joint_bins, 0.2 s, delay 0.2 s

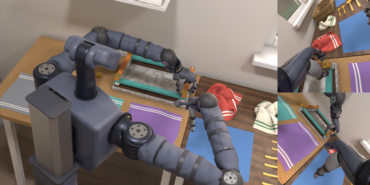R joints 92 83 -78 133 -87 63 -170, 405 -245 932, 0 0 -100, 74 67 0, 96, tips 15 -12 123, 21 106 124, 4 106 125, -13 107 122, -28 104 102. L joints 92 10 -93 82 71 -57 38, 583 -105 869, 0 0 -100, -76 66 0, 37, tips 15 -20 124, 24 -73 125, 6 -73 125, -10 -40 66, -22 -39 59. Torso joints 565. Base. Camera -675 -733 2144, 59 42 -69, 63 -77 8

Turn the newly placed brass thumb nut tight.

128 128 128 128 128 128 128 255 128 128 128 128 128 128 128 128 128 128 128 128 128 128 128 128 128 128 128 128 128 128 65 128 126 128 128 130 128 128 131 128 128 128 128 128 128 128 128 128 128 128
